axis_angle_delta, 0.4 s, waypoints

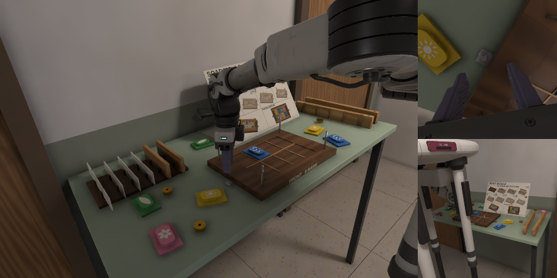R 537 275 68, 0 -1 -100, 64 -77 1, 50. Base. Camera 69 677 445, 73 -53 -44, -61 -79 -7

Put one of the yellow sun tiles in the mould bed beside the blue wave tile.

position: -1.9 7.8 -1.3; rotation: 0.01 0.00 1.00 20.3
base: 0.0 0.0 0.0
